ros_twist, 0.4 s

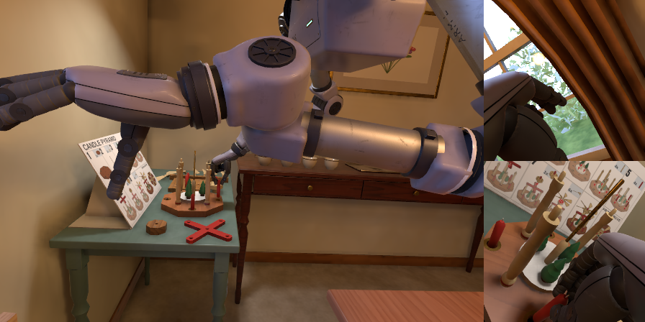R 250 -429 105, 5 0 -100, 99 -16 5, 5, tips 15 35 124, 21 57 126, 5 53 125, -12 43 56, -28 39 51. L 388 334 342, 61 -1 -79, -77 -26 -59, 96, tips 15 12 123, 26 -105 124, 5 -106 125, -16 -106 122, -40 -102 103. Base. Camera 225 601 406, -6 -98 -20, -100 4 7

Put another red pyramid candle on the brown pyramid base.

right_twist: {linear: {x: 0.000, y: 0.001, z: -0.009}, angular: {x: 0.00, y: 0.00, z: 0.00}}
right_gripper: {position: 0.000}
right_thumb: {thumb_x: 0.000, thumb_y: 0.000, thumb_z: 0.000}
right_index: {index_x: 0.000, index_y: 0.000, index_z: 0.000}
right_middle: {middle_x: 0.000, middle_y: 0.000, middle_z: 0.000}
right_ring: {ring_x: 0.000, ring_y: 0.000, ring_z: 0.000}
right_little: {little_x: 0.000, little_y: 0.000, little_z: 0.000}
left_twist: {linear: {x: 0.000, y: 0.000, z: 0.000}, angular: {x: 0.00, y: 0.00, z: 0.00}}
left_gripper: {position: 0.096}
left_thumb: {thumb_x: 0.000, thumb_y: 0.000, thumb_z: 0.000}
left_index: {index_x: 0.000, index_y: 0.000, index_z: 0.000}
left_middle: {middle_x: 0.000, middle_y: 0.000, middle_z: 0.000}
left_ring: {ring_x: 0.000, ring_y: 0.000, ring_z: 0.000}
left_little: {little_x: 0.000, little_y: 0.000, little_z: 0.000}
cmd_vel: {linear: {x: 0.000, y: 0.000}, angular: {z: 0.000}}
